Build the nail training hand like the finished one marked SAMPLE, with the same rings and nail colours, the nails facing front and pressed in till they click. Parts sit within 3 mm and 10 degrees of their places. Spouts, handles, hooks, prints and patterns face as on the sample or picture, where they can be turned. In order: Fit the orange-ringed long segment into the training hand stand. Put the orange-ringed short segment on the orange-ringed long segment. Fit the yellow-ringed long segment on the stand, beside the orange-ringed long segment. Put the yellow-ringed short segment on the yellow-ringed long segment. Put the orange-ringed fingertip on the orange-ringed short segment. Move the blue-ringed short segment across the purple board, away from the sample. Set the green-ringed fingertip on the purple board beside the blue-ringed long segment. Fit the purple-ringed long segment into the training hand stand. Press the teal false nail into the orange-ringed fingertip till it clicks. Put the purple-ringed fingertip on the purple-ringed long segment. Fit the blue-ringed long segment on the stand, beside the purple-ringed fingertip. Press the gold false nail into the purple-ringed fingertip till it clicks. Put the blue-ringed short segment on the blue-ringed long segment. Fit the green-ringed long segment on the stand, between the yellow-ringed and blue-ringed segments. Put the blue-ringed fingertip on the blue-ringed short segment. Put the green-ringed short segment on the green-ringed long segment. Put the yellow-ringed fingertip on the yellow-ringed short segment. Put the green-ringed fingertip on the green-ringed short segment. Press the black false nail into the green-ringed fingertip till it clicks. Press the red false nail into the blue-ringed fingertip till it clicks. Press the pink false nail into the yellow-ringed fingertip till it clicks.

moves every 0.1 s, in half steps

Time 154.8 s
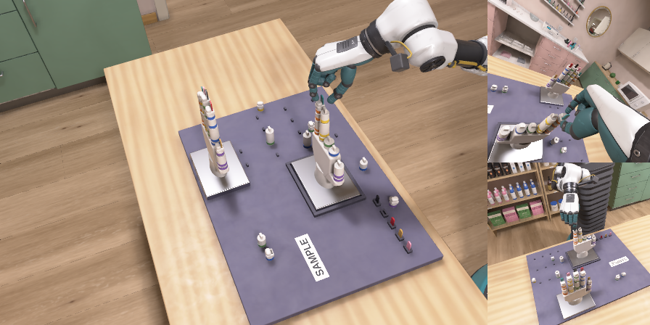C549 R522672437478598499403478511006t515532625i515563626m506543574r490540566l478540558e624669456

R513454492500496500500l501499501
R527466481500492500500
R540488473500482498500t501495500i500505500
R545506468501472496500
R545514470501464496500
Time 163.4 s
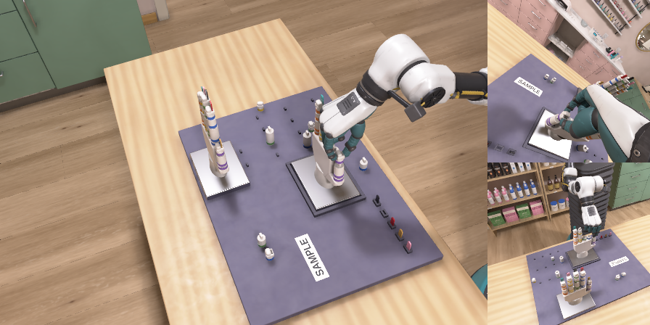C549 R528692415498600502404498473003t517534624i518559626m507545562r490543556l478542551e623673440

R505508497502498500500
R506508497
R506510499500496502500
R504512499
R504514501
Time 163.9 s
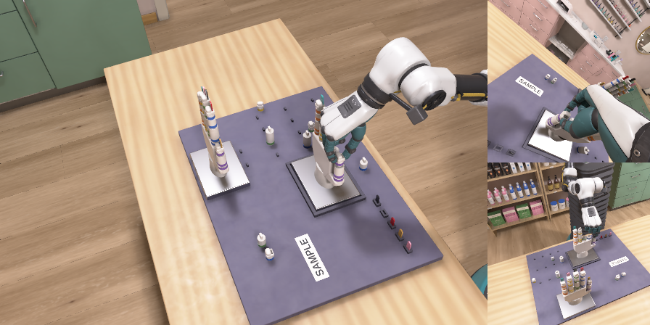C549 R528693414496600502404497471003t517534624i518559626m507545562r490543556l478542551e624674440

R506516499
R506516499
R504516499
R504516499
R502496498t504520493
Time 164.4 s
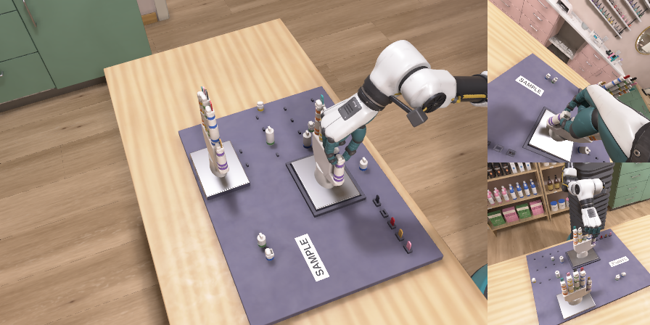C549 R528694414496600502405496471003t517534624i518559626m507545562r490543556l478542551e625674440

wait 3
R504498499
hold
Rt502511496i501488496
R504498499t500501500i500499500
Rt500498500i500502500
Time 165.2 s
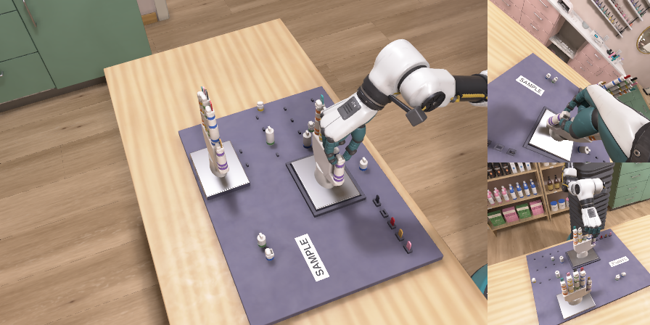C549 R528694414497600502404497471005t518533625i518560626m507545562r490543556l478542551e625674440

Rt500496500i500504500
Rt500493500i500507500m500499502r500499502l500499501
Rt498494500i498507499m500498507r500497503l500498504
Ri498504499m500498507r500498506l501498506
Rt498499500m500499507r500499504l500500504
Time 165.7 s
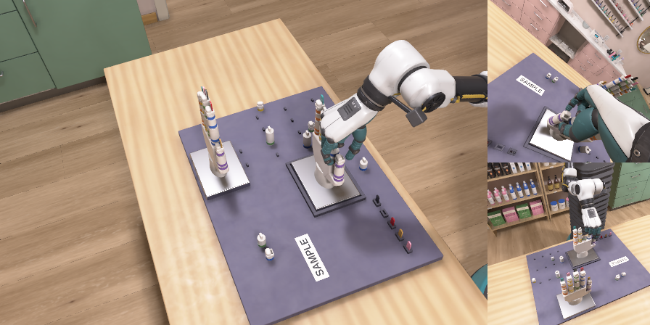C549 R528694414497600502404498471015t516526625i516568625m507543569r490540561l478540555e625674440

R502484500i499499500m500500505r500500503l500500502
R502462500m500501504r500500502l500500502
R505438505m500500502r500500502
R514426516r500500502
R525432538t500505500i500496500m499500501r500500503l501499502
